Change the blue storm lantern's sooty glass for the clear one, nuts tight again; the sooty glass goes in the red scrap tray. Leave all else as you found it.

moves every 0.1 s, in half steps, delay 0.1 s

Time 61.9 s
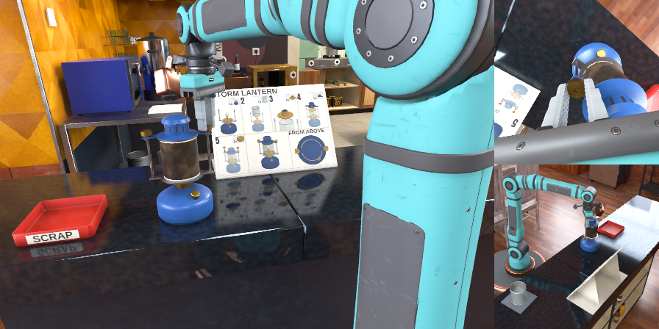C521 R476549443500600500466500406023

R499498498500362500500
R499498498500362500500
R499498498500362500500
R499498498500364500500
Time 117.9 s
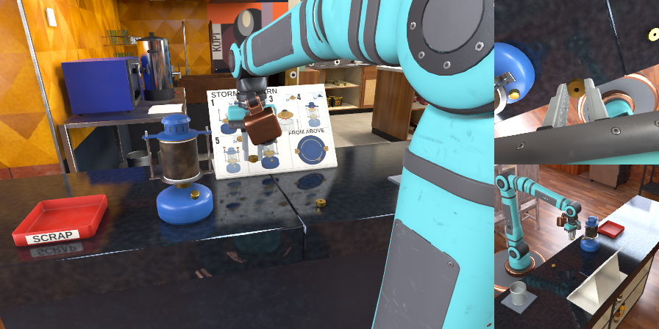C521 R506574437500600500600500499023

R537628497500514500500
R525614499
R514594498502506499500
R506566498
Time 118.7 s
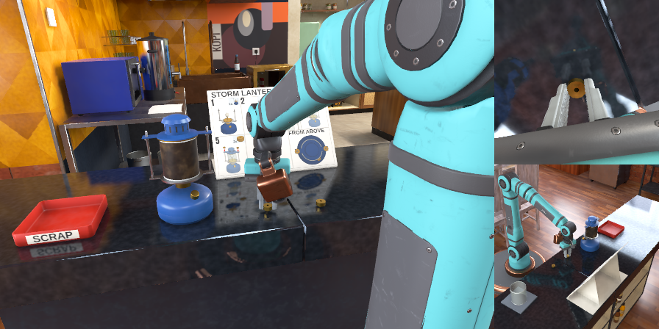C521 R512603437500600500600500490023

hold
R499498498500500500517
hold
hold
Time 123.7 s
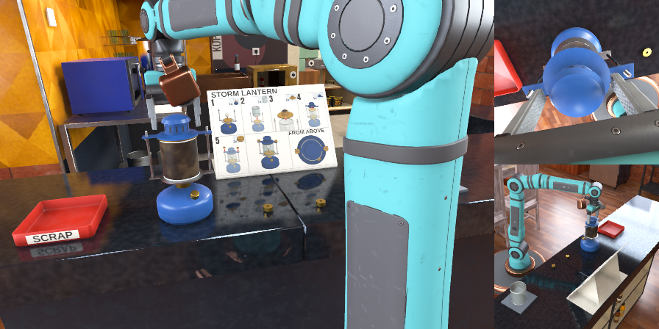C521 R458547440500600500598500518091

R501498498500500500460
R501498498500500500460
R502498499500500500490
R502498499500500500490
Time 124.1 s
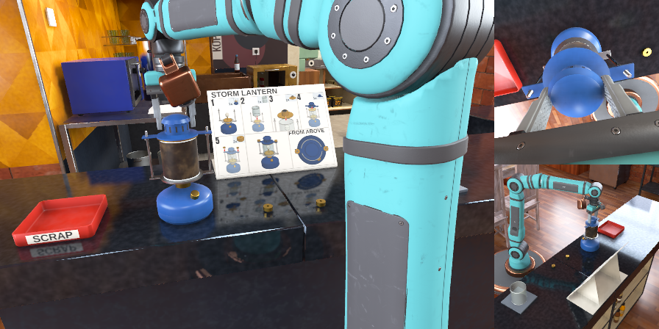C521 R458547440500600500598500518066

R502498499500500500490
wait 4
R501482498
R501464498
R506436500
R518418503500504500500
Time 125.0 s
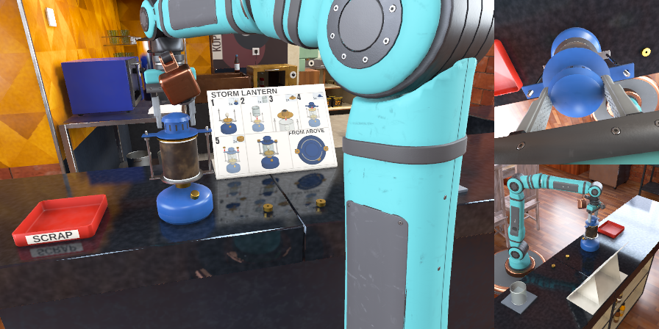C521 R458544440500600500598500518066

R551422516500510500500
R586440529500518500500
R616472541500524500500
R630498545502526499500
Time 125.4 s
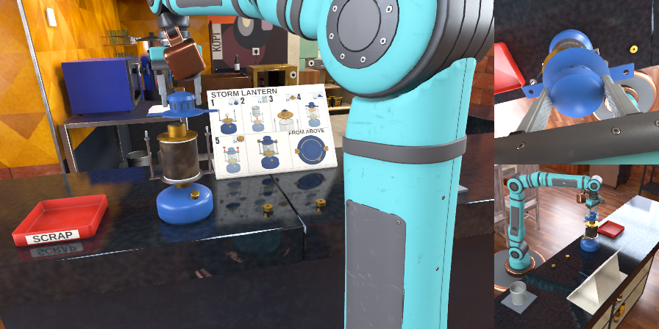C521 R467532443500600499599500512066

R635520546502528499500
R635534546502528499500
R632544544500528500500
R630552545499528498500
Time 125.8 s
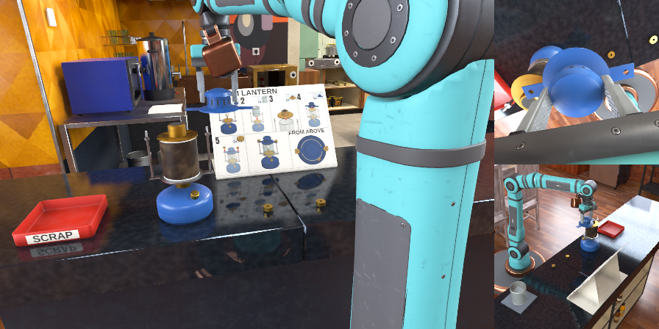C521 R489536451499600500600501496066

R628558543499526498500
R625564542501526498500
R623570541501526498500
R620574539501526498500
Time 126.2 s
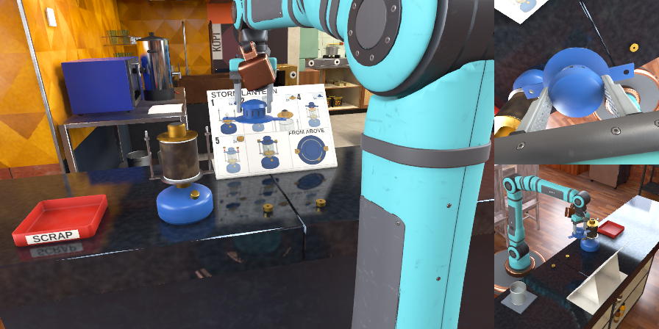C521 R510546459499600500598501480066

R616578539501524498500
R611584538500522500500
R606590535500522500500
R602596534500520500500
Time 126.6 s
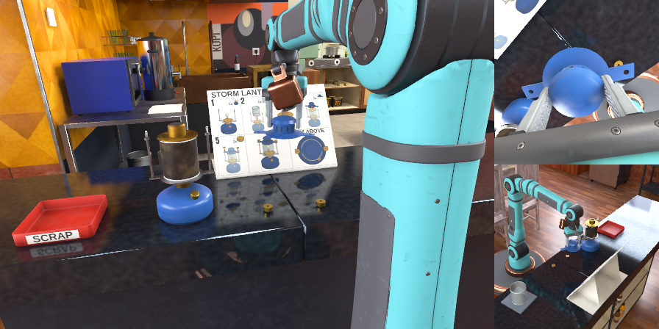C521 R530559465499600500594501467066

R597602532501518498500
R590608530501516498500
R578618525501514498500
R565622520499512498500
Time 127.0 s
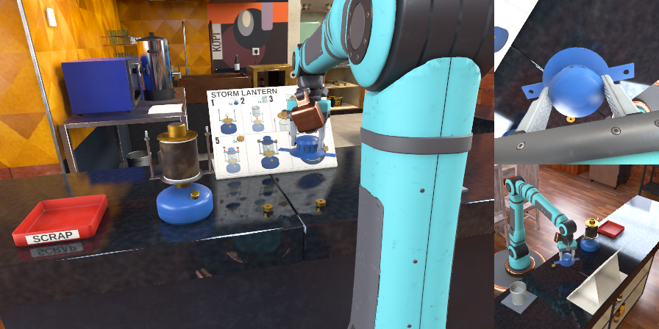C521 R546577471500600500590500457066

R541612513500508500500
R523596506
R508568500502502499500
R503544497
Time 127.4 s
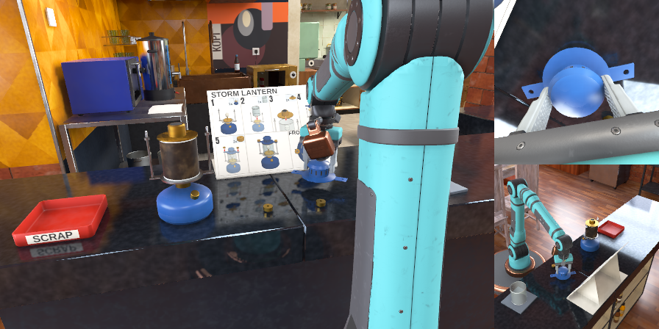C521 R553597474500600500588500453066

R501524498
R499508498
hold
hold
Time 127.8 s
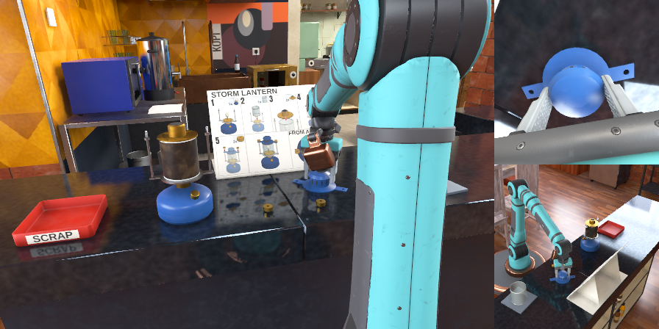C521 R553600474500600500588500453066

R499498498500500500524
hold
hold
hold
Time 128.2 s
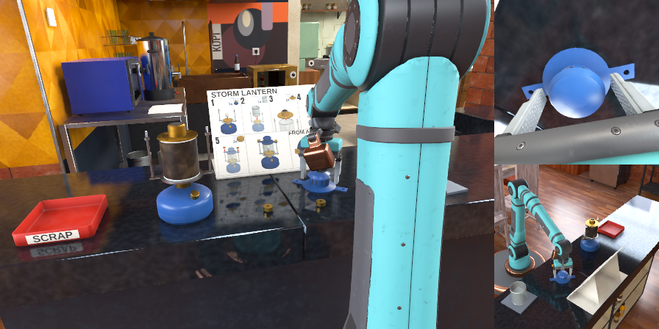C521 R553600474500600500588500453090

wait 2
R499476498
R497450497500500500497
R490414495500498500500
R476390488500496500496
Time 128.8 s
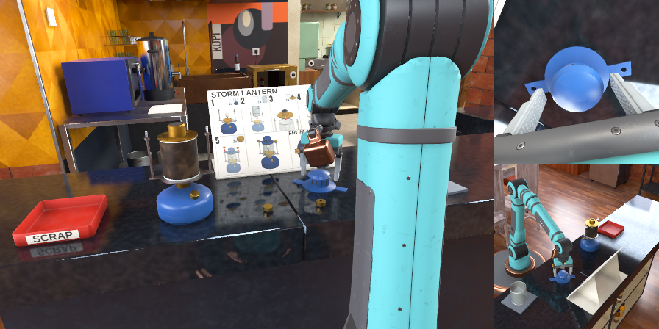C521 R553594473500600500588500453087

R453384481500492500500
R427386472500488500497
R406396465500482500500
R394406460500480500497
